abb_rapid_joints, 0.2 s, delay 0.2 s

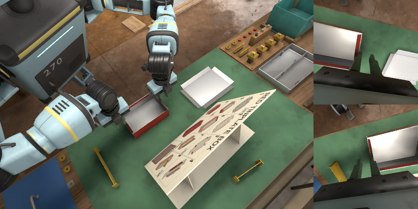R joints 121 28 -102 112 -91 80 -73, 434 -89 80, 0 -1 -100, 39 92 -1, 22. L joints 108 28 -87 94 82 -90 43, 519 112 64, -1 1 -100, 39 92 1, 23. Torso joints 401. Base. Camera 767 -234 725, -33 39 -86, 85 51 -10
T_ROB_R: MoveAbsJ [121.5,28.1,-102.5,112.3,-90.5,79.5,-73.1], vmax, fine, tool0;
T_ROB_R: g_MoveTo 22.2;
T_ROB_L: MoveAbsJ [107.6,27.5,-86.9,94.0,81.6,-89.8,43.0], vmax, fine, tool0;
T_ROB_L: g_MoveTo 22.5;
Set_torso [401.2];
Set_base [0.0,0.0,0.0];

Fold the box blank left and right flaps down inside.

T_ROB_R: MoveAbsJ [120.9,24.9,-102.0,109.0,-90.2,79.6,-73.1], vmax, fine, tool0;
T_ROB_R: g_MoveTo 23.0;
T_ROB_L: MoveAbsJ [107.7,27.9,-86.8,93.9,81.7,-89.8,42.5], vmax, fine, tool0;
T_ROB_L: g_MoveTo 23.0;
Set_base [-0.1,0.1,0.0];
